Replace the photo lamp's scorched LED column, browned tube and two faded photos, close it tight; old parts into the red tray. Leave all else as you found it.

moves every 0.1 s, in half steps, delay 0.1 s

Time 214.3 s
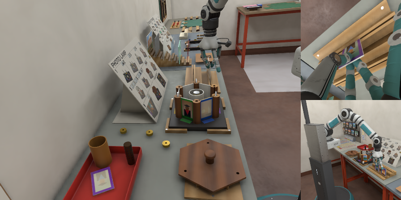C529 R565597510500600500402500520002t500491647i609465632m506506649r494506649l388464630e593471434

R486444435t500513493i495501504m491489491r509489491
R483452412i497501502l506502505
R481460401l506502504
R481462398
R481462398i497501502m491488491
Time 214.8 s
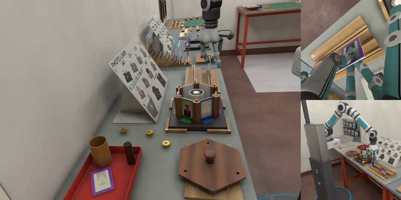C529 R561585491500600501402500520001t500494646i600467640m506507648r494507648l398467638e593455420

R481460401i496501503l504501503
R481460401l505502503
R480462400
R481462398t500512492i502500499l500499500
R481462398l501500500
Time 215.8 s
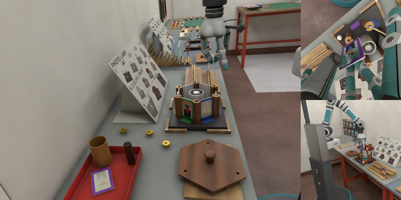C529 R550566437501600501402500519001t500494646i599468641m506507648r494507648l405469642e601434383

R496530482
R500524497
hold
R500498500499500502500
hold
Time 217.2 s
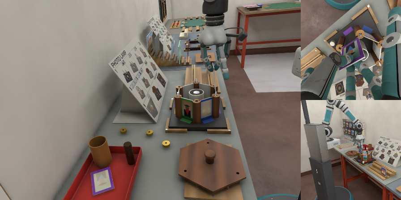C529 R548571431500600500402500519001t500494646i599468641m506507648r494508648l410471645e600435383

R503508502
R505514504500498500500
R503510502
hold
hold
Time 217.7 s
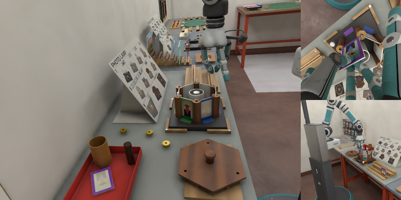C529 R549573432500600500402500518001t500494646i599468641m506508648r494508648l411471645e599435384

hold
R502502501
R502506501
R500510500
R500510500
R501506498
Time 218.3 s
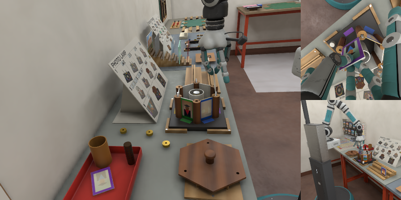C529 R549575432500600500402500518001t500494646i599468641m506508648r494508648l411471645e598436385

R501502498
hold
hold
R507514498
R514528495
R511538496
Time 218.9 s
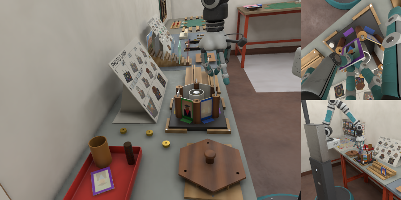C529 R549577432500600500402500518001t500494646i599468641m506508648r494508648l411471645e597436386

R507544498
R504548498
R501548498
R501546498
R503542500
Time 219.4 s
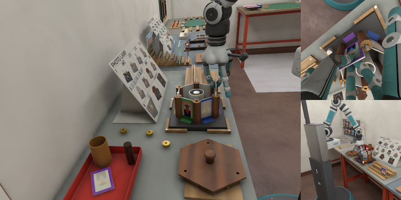C529 R551589431500600500402500518001t500494646i599468641m506508648r494508648l411471645e590440393

R502532501
R503522500
R501510498
hold
Rt500513492r510490492
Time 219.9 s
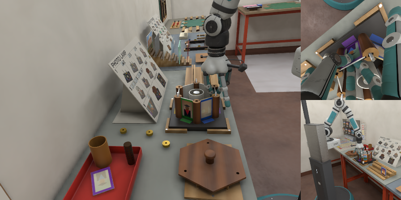C529 R551597431500600500402500518001t500494646i599468641m506508648r494508648l411471645e585444398

hold
Rt500510494m492491493r507492494
Rt500503498m497497498r503497498
Rt500499500m500501500r500501500
hold
Rt500499500m500500499r500501500
Rm500500499r500500499
Rt500497499m502502499r498502499
Rt500493499i504498497m503504499r497504499l492497496
Rt500491500i509497493m503505499r497505499l487496492
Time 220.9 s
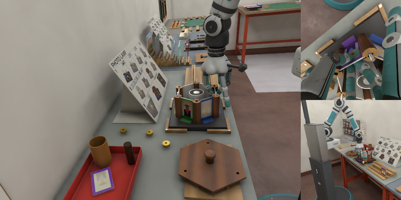C529 R551597431500600500402500518007t500490646i599468641m508510647r492510648l411471645e585444398

Rt500494501i507497494m502503500l487496492
Rm501502500r499502499l487496491
Ri504499497
Ri505498496l493497495
Ri505499496l494498496
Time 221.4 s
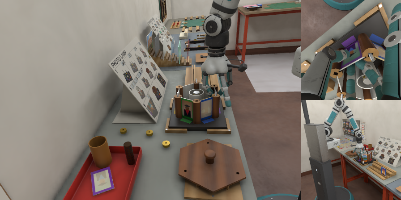C529 R551597431500600500402500518018t500483647i604466637m510514647r490514646l393466634e585444398

Ri504499497l495498496
Ri504499496
Ri505498496
R503496500t500498500m501501500r499501500
R503478500
R500458497500504500500t500499500
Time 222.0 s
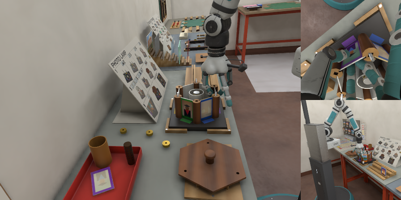C529 R551597431500600500402500518019t500483647i611464631m510514647r490514646l387463629e585444397

R493450490500520500500
R484454481500540500500
R478462473500562500500
R473470470500578500500
R471474466500586500500
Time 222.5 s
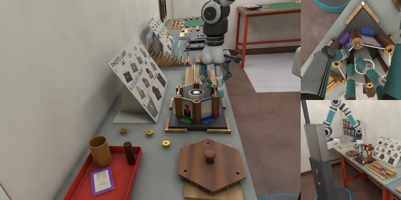C529 R547585427500600500411500546021t500482647i613463629m511515647r489515646l387463629e591439389

R471474466500588500500
R474476468499574502500
R476480472499556502500
R486488482500534500500
hold
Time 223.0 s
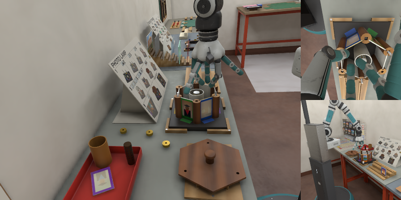C529 R540579419500600500462500593021t500482647i613463629m511515647r489515646l387463629e592437383

R500498500
hold
R502500501
R502518501
R502540501499500502500
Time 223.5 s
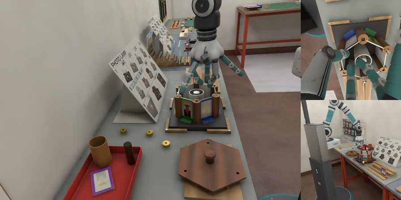C529 R539579418500600500467500594021t500482647i613463629m511515647r489515646l387463629e592437382

R500560500
R500570500t500501500m499499500
R500560500t500505500m497496500r502497500
R502540501r503497500
R503520500t500505500m496495500r503496500
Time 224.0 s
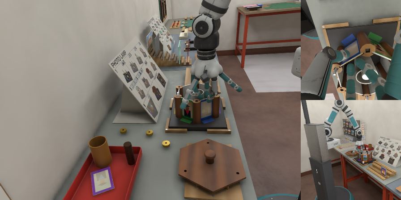C529 R539595418500600500467500594017t500484647i613463629m510513647r490514647l387463629e581443390

Rt500505500m496495499r503496500
Rt500505500m496495499r503496500
Rt500505500m496495500r503496500
Rt500505500m496495502r504496500
R500488500t500501499m497497501r504495499
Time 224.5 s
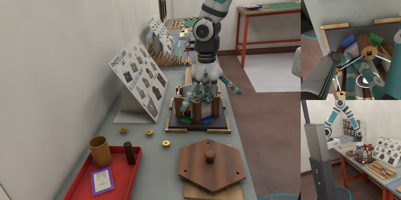C529 R539596418500600500467500594004t500491647i613463629m506508648r492509647l387463629e580444391

R500474500t500500499m499499497r506494501
R503446500t500506497i500500501m495494496r505494498
R503418500t500511495i496501504m492491494r506493494l503501502
R503404500t500516491i494502505m489487492r509490489l506502505
R503404500i493503506m489487491l506502505
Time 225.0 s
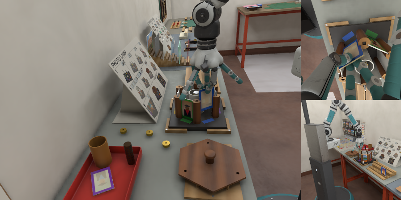C529 R539583418499600500467500594001t500492647i611464631m506506649r493507649l389464631e588439386

R493420492503494500500i493503506l506502505
R480444483504484501500i495502504l506502505
R456472465509462502500m490487491l506502505
R432496447516440502500i498500501l506502504
R419508435522428501500l506502504
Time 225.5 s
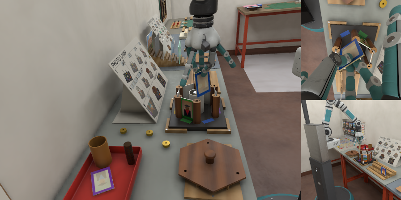C529 R532567413498600506449494586001t500493647i600468640m505506649r494507648l398467638e599434376

R417512431524424498500
R417512433524424495500m490486490l505502503
R419512435525426494500
R419512435527426490500
R419512432527426488500l504501502
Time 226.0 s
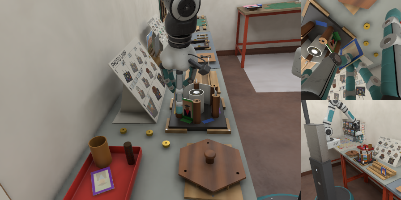C529 R509571395492596526405485528000t500493647i596469643m505506649r494507647l405469643e586437370

R419512432528428483500
R419512435529428481500
R419512435530430480500r508491492l502501501
R422510434532432477500
R422512434532434474500
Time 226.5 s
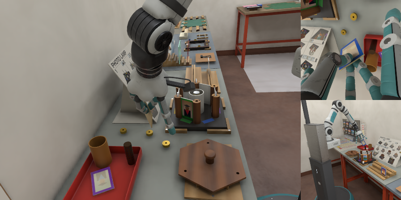C529 R485574377485589544409505460001t500493647i596469643m505506649r493507647l409470644e569446360

R419512435533434472500t500513492l502500501
R419512435534436468500
R421514436536438465500
R423524440537440463500
R430536443536442462500
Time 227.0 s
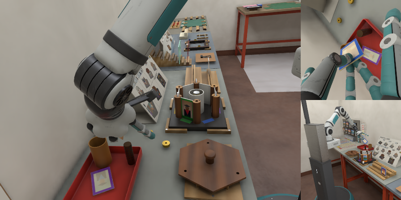C529 R463578359480577561455548425001t500493647i596469643m505506649r494507647l411471645e553463346

R448552456535444459500m490485489r508491493
R464566471538446456500
R481564486533456462500
R492550494525468474500
R499528502514480485500
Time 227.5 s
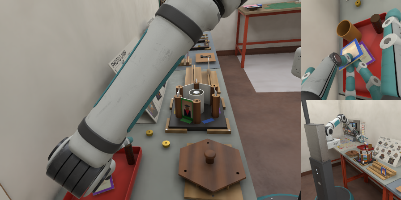C529 R451593350475563573513577438000t500493647i596469643m505506649r493507647l411471645e542488334

R502510504505492494500
hold
hold
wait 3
R502496504
hold
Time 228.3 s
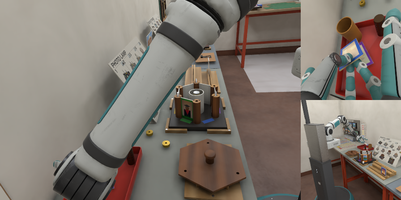C529 R451595350474562574520579442000t500493647i596469643m505506649r493507647l411471645e541492333

Rm489484489r507492494
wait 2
R502518501
R500538500
R500552500502500501500
R499550502
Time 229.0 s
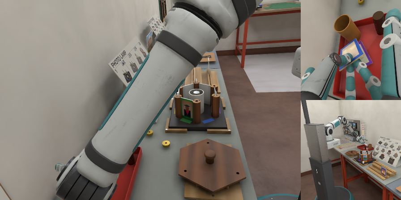C529 R451600350474562574520579442000t500493647i596469643m505506649r493507647l411471645e540495333

R500538503
R502522501
R502510501
Rm489484487
hold
